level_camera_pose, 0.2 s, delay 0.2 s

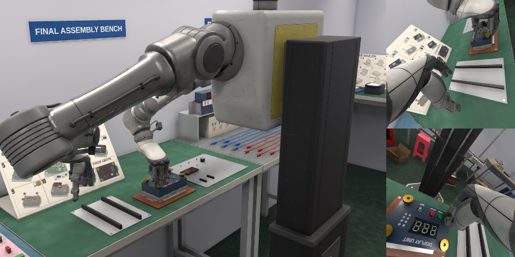R -114 545 1208, 0 100 1, 60 1 -80, 5, tips 16 35 134, 17 65 135, 7 47 75, -11 44 66. L -330 504 1074, 0 100 0, -3 0 -100, 84, tips 11 -1 133, 26 -101 135, 7 -101 135, -11 -43 71. Base. Camera 1418, 0 28 96, 100 0 0
R472636552500600501560501420005t500500500i500500500m500500500r500500500 L418626519500600500497500400084t500500500i500500500m500500500r500500500 B500500500

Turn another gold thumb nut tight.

R471636552500600500533500406000t500501499i500499500 L418626518500600500497500400084
